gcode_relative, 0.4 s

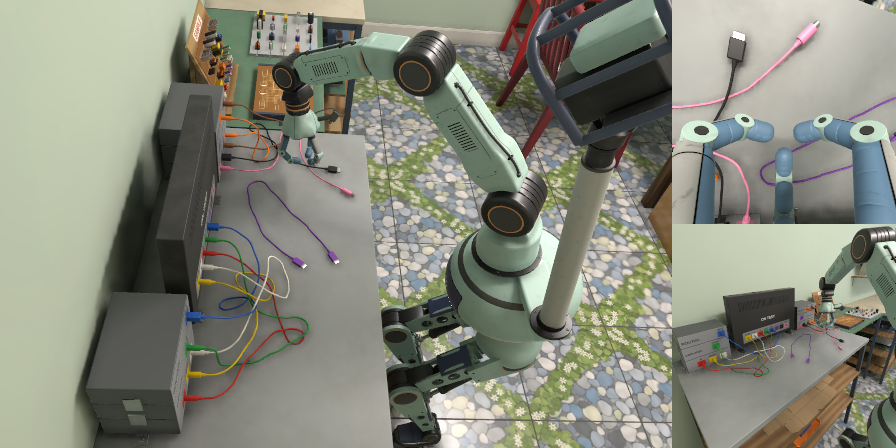R 418 -253 87, -18 15 -97, 34 94 8, 22, tips 0 -19 133, 16 9 132, -17 10 133. Base. Camera 481 932 1123, -9 -68 -73, -100 4 9

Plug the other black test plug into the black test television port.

G91 G1 X-10.3 Y-30.2 Z-11.7 A2.9 B4.7 C15.6 S22.6
